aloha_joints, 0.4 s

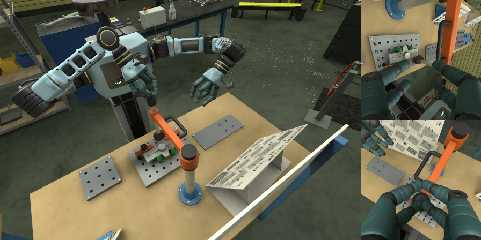R joints 110 28 -68 111 -91 92 -35, 435 5 437, 49 29 -82, 51 -86 0, 0, tips 19 -4 130, 19 8 131, -19 8 130, -19 -4 130. L joints 93 57 -72 88 -52 84 -53, 501 173 369, 0 -71 -71, 0 -71 71, 34, tips 19 25 131, 19 -25 131, -19 -25 131, -19 25 131. Torso joints 762. Base. Camera 939 -170 862, -58 33 -74, 54 84 -5
[1.625, 0.999, -1.257, 1.540, -0.903, 1.473, -0.932, 0.30, 0.019, 0.025, 0.131, 0.019, -0.025, 0.131, -0.019, -0.025, 0.131, -0.019, 0.025, 0.131, 1.915, 0.484, -1.192, 1.931, -1.594, 1.605, -0.612, 0.00, 0.019, -0.004, 0.130, 0.019, 0.008, 0.131, -0.019, 0.008, 0.130, -0.019, -0.004, 0.130, 0.762, 0.000, 0.000, 0.000]

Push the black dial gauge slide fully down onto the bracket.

[1.626, 0.998, -1.257, 1.540, -0.903, 1.474, -0.931, 0.30, 0.019, 0.025, 0.131, 0.019, -0.025, 0.131, -0.019, -0.025, 0.131, -0.019, 0.025, 0.131, 1.863, 0.513, -1.226, 2.003, -1.643, 1.564, -0.580, 0.00, 0.019, -0.003, 0.129, 0.019, 0.005, 0.129, -0.019, 0.007, 0.129, -0.019, -0.003, 0.129, 0.762, 0.000, 0.000, 0.000]
